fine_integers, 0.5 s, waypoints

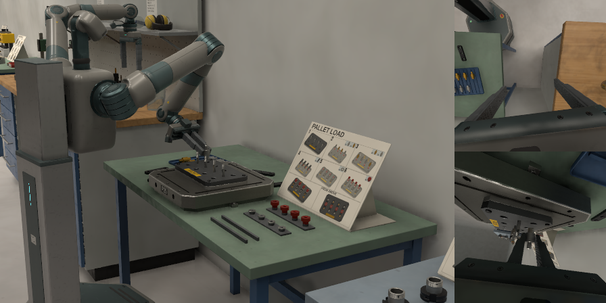R 415 -276 135, 6 -90 -44, 100 7 0, 25. L 540 469 393, 0 0 -100, 0 100 0, 128. Base. Camera -980 -2135 703, 61 75 -24, 78 -63 0
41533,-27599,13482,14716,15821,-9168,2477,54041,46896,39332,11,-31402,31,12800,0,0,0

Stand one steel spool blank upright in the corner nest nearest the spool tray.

41857,-27283,13022,14719,15817,-9149,0,54036,46897,39328,11,-31411,18,12800,-3,9,4
